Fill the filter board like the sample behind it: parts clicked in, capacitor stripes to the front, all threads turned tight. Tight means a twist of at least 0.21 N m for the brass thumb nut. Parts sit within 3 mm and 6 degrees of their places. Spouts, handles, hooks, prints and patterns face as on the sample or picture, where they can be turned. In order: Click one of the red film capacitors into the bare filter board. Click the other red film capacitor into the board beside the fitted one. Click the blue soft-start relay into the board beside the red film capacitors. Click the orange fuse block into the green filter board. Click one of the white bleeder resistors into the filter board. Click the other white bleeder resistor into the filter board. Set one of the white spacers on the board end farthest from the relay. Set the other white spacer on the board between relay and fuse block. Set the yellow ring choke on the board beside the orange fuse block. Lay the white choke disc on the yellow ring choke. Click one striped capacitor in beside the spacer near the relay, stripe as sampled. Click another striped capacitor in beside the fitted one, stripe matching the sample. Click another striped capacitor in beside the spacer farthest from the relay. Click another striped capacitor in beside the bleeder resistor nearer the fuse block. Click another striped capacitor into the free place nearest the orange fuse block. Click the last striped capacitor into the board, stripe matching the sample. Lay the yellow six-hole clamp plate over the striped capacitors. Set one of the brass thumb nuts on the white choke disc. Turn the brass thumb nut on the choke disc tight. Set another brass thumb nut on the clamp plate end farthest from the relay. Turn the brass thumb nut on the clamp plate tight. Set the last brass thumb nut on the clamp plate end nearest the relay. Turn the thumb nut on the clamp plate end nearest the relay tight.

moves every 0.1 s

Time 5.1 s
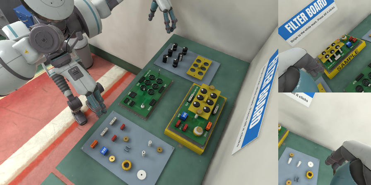C554 R457640341500600500568500427119t521486652i530630654m506630655e339628319 L530638463500600501431500573119t521514652i530370654m506370654e508631587

hold
B498498506
B493492520
B488484538
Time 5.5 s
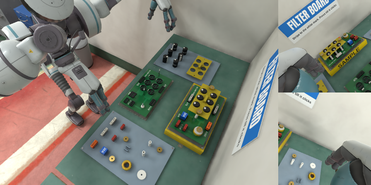C554 R460640344500600500571500430119t521486652i530630654m506630655e341628319 L529638469500600501429499570119t521514652i530370654m506370654e503631591

B483478552
B481475559
B481476557
B484480548
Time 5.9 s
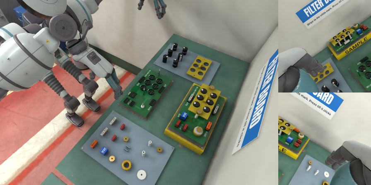C554 R468639359500600500581500441119t521486652i530630654m506630655e358628315 L518637493500600500419500559119t521514652i530370654m506370654e472631610

B489486533
B496494514
hold
hold
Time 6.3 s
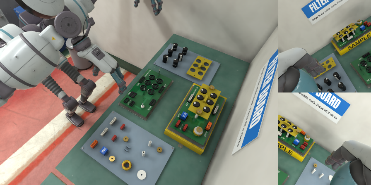C554 R472640365500600500584500446119t521486652i530630654m506630655e363628314 L513638501500600500416500554119t521514652i530370654m506370654e460631616

hold
hold
hold
hold
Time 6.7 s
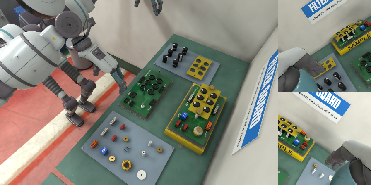C554 R472640365500600500584500446119t521486652i530630654m506630655e363628314 L513637501500600501416500554119t521514652i530370654m506370654e461631616

hold
hold
hold
hold
Ri499500500m500492500
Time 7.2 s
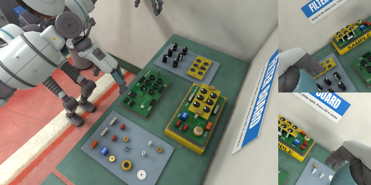C554 R472640365500600500584500446119t521486652i530630654m506630655e363628314 L513638501500600501416500554119t521514652i530370654m506370654e461631616

Ri496500500m500468494
Ri493500499m501439471
Ri493500499m502437446
Rm502462453
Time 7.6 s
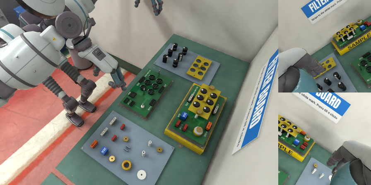C554 R472640365500600500584500446097t521486652i524629653m506579636e363628314 L513638501500600501416500554119t521514652i530370654m506370654e461631616

hold
Rm501497491
Rm501499493
hold
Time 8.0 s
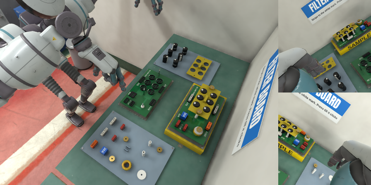C554 R472640365500600500584500446085t521486652i522629653m508554597e363628314 L513638501500600501416500554119t521514652i530370654m506370654e461631616

Rm500500497
hold
Rt500501500i500495501
R505498493500495500500t500504501i500489502 L507495499
R511494484500488500500t500507501i500487501 L518488497
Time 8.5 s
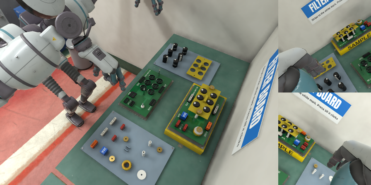C554 R472640365500600500585500447083t522487652i522626653m508554593e363628314 L514637501500600501416500554119t521514652i530370654m506370654e460629615

R515499478500484500500t500509501i500488501 L531487494
R516508477500483500500t500510500i500489500 L541491491
R514519481500483499500t500510500i500490500 L547496491
R509527487500482499500t500511500i500489500e489521494 L549498491
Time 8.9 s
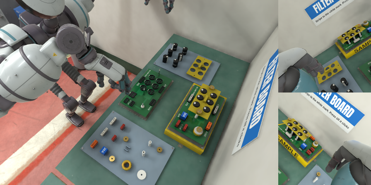C554 R479642355500600499596500471061t522500653i522608654m508554593e362635312 L530632498500600501416499554119t521514652i530370654m506370654e460615610

R505531492501482499500t500511500i500489500e487522494 L549502492
R503532495501483499500t500511500i500489500e489522495 L547507492
R503534496500483500500t500511500i500495500e492522496 L544518493
R503533497500482500500t500511500i500495500 L540527493
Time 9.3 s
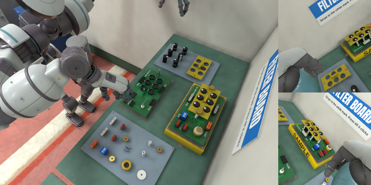C554 R481654353500600500600500494043t522512653i522596655m508554593e358644310 L548634495499600501416499554119t521514652i530370654m506370654e466606601

R502532498501482500500t500511500i500496500 L533535495
R501533498501482500500t500505500i501492500m500500499 L525542496
R501532498500482500500t500498500i499500500m500500499 L519545497
R501533498500483500500t500499500i500501500m500500501e498516499 L514548498
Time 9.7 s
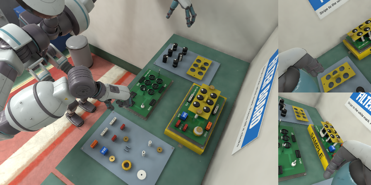C554 R482670352500600499597500525030t522522653i522590655m509554592e356653309 L563652492500600501416499554119t521514652i530370654m506370654e472609598

R501533499501483500500t500504500i500497500m500500501 L510549499
R501533499501482500500t501520497i503481496m500500497 L506547499
R501533499500482500500t500501500i500501500m500500499 L503542499
R500533499500482500500t500497501m500500501 L502538500
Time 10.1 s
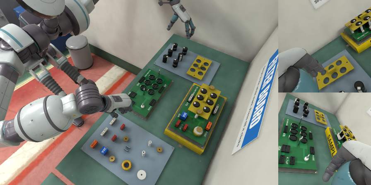C554 R482684351500600500587500550015t522532652i523581653m509554591e356661309 L566672492500600501416499554119t521514652i530370654m506370654e475615598

R500533500500482500500t499492501i498511502m500500502e505515501 L501531500499500500500
R500533500500483500500e505513501 L500525500
R500533500500483500500 L500515500
R500532499500482500500 L500506500
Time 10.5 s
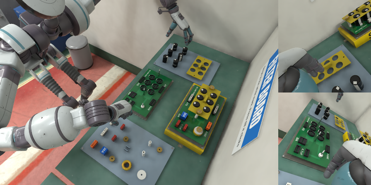C554 R482699351501600500570500571028t521524653i522592655m509554593e359668310 L566683492500600500416500554119t521514652i530370654m506370654e477620599

R500529500500485500500
R500526500500490501500
R500516500500495501500
R500507500500498500500
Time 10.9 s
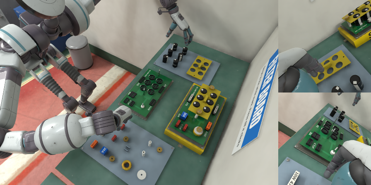C554 R482710351500600500558500582028t521524653i522592655m509554593e362674311 L566684492500600500416500554119t521514652i530370654m506370654e477620599

hold
hold
R499507500500500501500t500501500i500498500
R499514499t500505500i501495500e498501500
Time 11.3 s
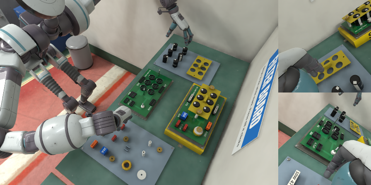C554 R482711351500600500557500582028t521524653i522591655m509554593e362675311 L566683492500600500416500554119t521514652i530370654m506370654e477620599

R500516499i501494500
R500513500t500504500i501494500
R500510501t500504500i500494500
R500506500i500495500
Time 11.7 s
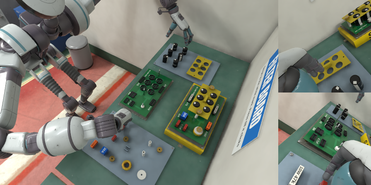C554 R482717351500600500557500582019t522530653i523584655m509554593e361676311 L566683492500600500416500554119t521514652i530370654m506370654e477620599

Rt500503500i501494500
Rt500504500i501494500
Ri501494500
Rt500508498i501492497m500500499
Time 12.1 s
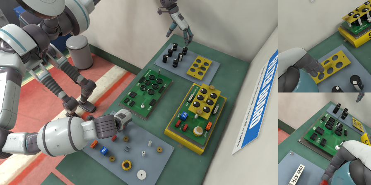C554 R482717351500600500557500582014t522532653i523579656m509554593e361676311 L566683492500600500416500554119t521514652i530370654m506370654e477620599

Rt502525493i504476491m500500497
Rt504540484i507462482m500499496
R500498500t506544482i508459480m500500496
R500486502t506544481i508458479m500500496
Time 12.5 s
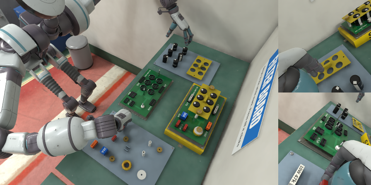C554 R482717351500600500557500582011t521535653i524578654m509554589e361676311 L566683492500600500416500554119t521514652i530370654m506370654e477620599

R501474506m500500496
R506469518m500500496
R511473531500501500500t507543482m500500496e518489502
R514482541e521490503
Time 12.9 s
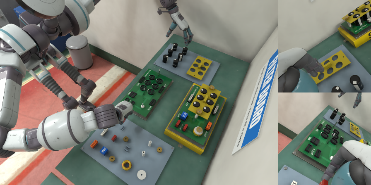C554 R484705358500600500558500582011t520535653i524578654m509554584e366672311 L566683492500600500416500554119t521514652i530370654m506370654e477620599

R515492545m500500496e524495505
R515498546e525499506
R514501544501500500500e525501507
R512504539501501500500m500501498e523503507
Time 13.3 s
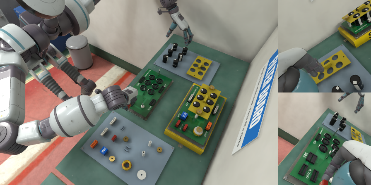C554 R490704378499600500558500581011t520535653i524578654m509554580e377671314 L566684492500600500416500554119t521514652i530370654m506370654e477619599

R511507533e519503506
R507512522
R503514511
R500510504
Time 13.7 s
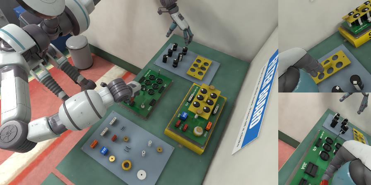C554 R493708388499600500559500581011t520535653i524578654m509555579e382673316 L566684492500600500416500554119t521514652i530370654m506370654e477620599

R500504501
hold
hold
R500504500500501500500
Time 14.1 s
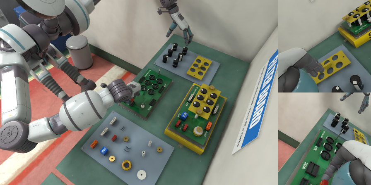C554 R493709388500600501559500581011t520535653i524578654m509555579e382673316 L566683492500600500416500554119t521514652i530370654m506370654e477620599

R500508499500503500500
R500510499
R500509499
R500511500
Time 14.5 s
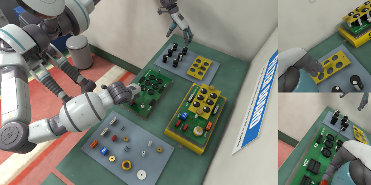C554 R494713388500600501561500579011t520535653i524578654m509555579e381675316 L566683492500600500416500554119t521514652i530370654m506370654e477620599

R500513500t508543481m500501500
R500516500
R500518500500500500500t506543482
R500515500
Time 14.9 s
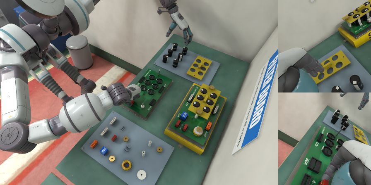C554 R494714388501600501561499579012t520535652i523578654m509556579e381677316 L566683492500600500416500554119t521514652i530370654m506370654e477620599

R500514500
R500508500e500499500 L502501499
R500503500e501496500
R500502500
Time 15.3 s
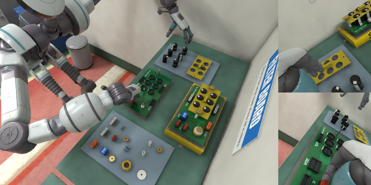C554 R494714388500600500561500579012t520535652i523578654m509556579e381675316 L566683492500600500416500554119t521514652i530370654m506370654e477620599

R500502500
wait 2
R500501500t504533488i506467486
Rt501512497i502488497
R500500500t500499500i499500500
Ri499500500
Ri500500499
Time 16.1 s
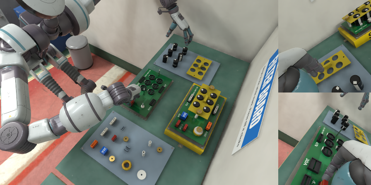C554 R494714388500600501561499579015t520533653i523580655m509556579e381675316 L566683492500600500416500554119t521514652i530370654m506370654e477620599

R500498500t500500499i500500499
R499485498t500498500i500502500
R497472494t501494500i499506500m500499504
R491472478t501492501i499511500m500498508
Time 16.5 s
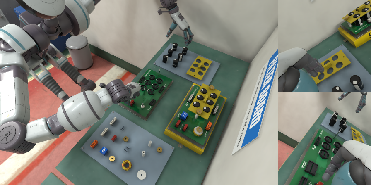C554 R493708387500600501561499579019t520530652i523583655m509556580e380673315 L566683492500600500416500554119t521514652i530370654m506370654e477620599

R483480461500499500500m500498509e474489491
R479489451i499505500m500500509
R479495450500499500500
R480499450500498501500m500500504
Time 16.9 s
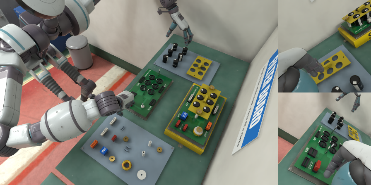C554 R484702365501600501560499580029t521524653i522592655m509554591e368671312 L566683492500600500416500554119t521514652i530370654m506370654e477620599

R480500451e473497495
R479502451499499501500e472495495
R479504452e475497496
R482507457499499501500
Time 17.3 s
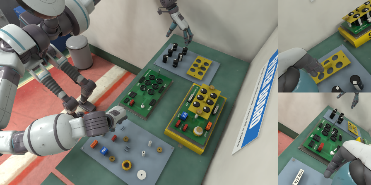C554 R475703344500600500558499581029t521524653i522592655m509554592e356670309 L566683492500600500416500554119t521514652i530370654m506370654e477620599

R485510464
R490515476
R495518488
R499512496
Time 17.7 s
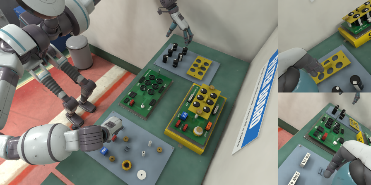C554 R472709335500600500558500582029t521524653i522592655m509554592e351673309 L566683492500600500416500554119t521514652i530370654m506370654e477620599

R500504499
hold
hold
R500507500t500502500i500498500
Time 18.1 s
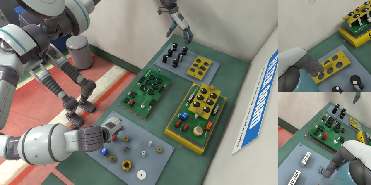C554 R472710335500600500558500582029t521524653i522592655m509554592e351673309 L566683492500600500416500554119t521514652i530370654m506370654e477620599

R500515500t501505500i501495500
R500517500
R500513499t500505500i500495500
R500509500t500504500i500496500e499499500
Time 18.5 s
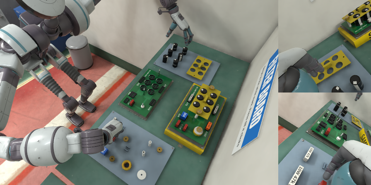C554 R472716335500600500558500582020t522530653i522586655m509554592e350675309 L566683492500600500416500554119t521514652i530370654m506370654e477620599

R500506500t500504500i501496500
R500503500t500504500i501495500
Rt500504500
Rt500504500i500496500
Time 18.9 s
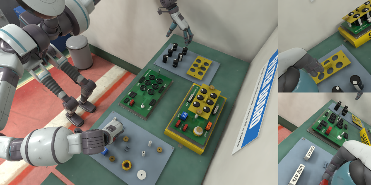C554 R472717335500600500558500582014t522534654i523582655m509554592e350675309 L566683492500600500416500554119t521514652i530370654m506370654e477620599

Rt500501500i500499500
Rt501516495i502484495m500500498
Rt503532488i505468487m500500496
R500498500t505543481i508458480
R501486502m500500496
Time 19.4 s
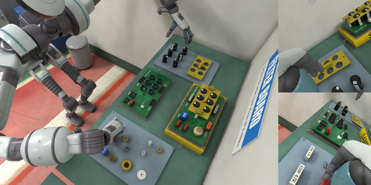C554 R472717335500600500558500582010t521537652i523580654m509554589e350675309 L566683492500600500416500554119t521514652i530370654m506370654e477620599

R502474505t505542482m500500496
R504468518i508458480m500500496
R507471531m500500496
R510478541e517492501
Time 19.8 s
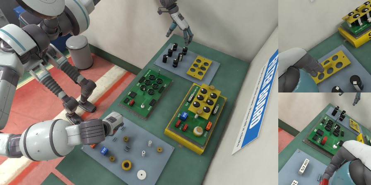C554 R473705342500600500558500582010t520537653i524580654m509554584e353672309 L566683492500600500416500554119t521514652i530370654m506370654e477620599

R512486545m500500496e517492501
R512493547501500500500e519496502
R511497548e521500503
R511500548t507542481m500501498e523501504
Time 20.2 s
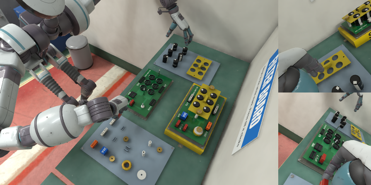C554 R478701360499600500558501582010t520537653i524580654m509554581e361670310 L566683492500600500416500554119t521514652i530370654m506370654e477619599

R512502548501499500500e523501504
R512502547
R511504545
R509508540t508541482m500501499
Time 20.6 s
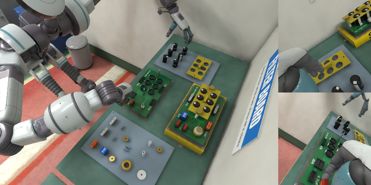C554 R483702383499600500557500582010t520537652i524580654m509555579e372670313 L566683492500600500416500554119t521514652i530370654m506370654e477619599

R507511533
R505514521e511505504
R502516510e504505502
R500511503
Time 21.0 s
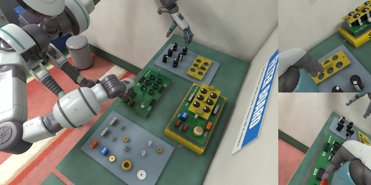C554 R485708393499600500557500582011t521537652i524580654m509556578e378673315 L566683492500600500416500554119t521514652i530370654m506370654e477619599

R500505501
hold
hold
R499501499499503499500
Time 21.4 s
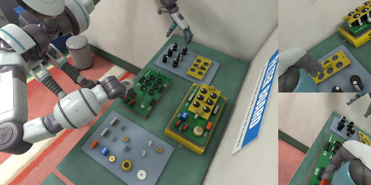C554 R485709393499600501557500582011t521537652i524580654m509556578e378673315 L566683492500600500416500554119t521514652i530370654m506370654e477620599

R499503499499506498500
R499504499
R499506499
R500508500
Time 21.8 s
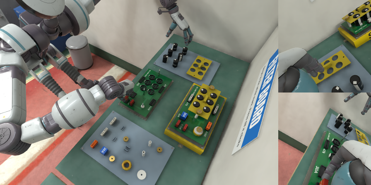C554 R485711393501600500561499579011t521537652i524580654m509556578e375674314 L566683492500600500416500554119t521514652i530370654m506370654e477620599

R501509500
R500511500
R500513500t508542481
R500517500
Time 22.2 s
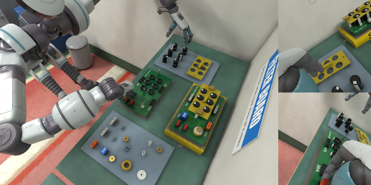C554 R485713393502600500562499579011t521537652i524580654m509556578e375676314 L566683492500600500416500554119t521514652i530370654m506370654e477619599

R500520500t506542481
hold
R500514500
R500508500e501498500
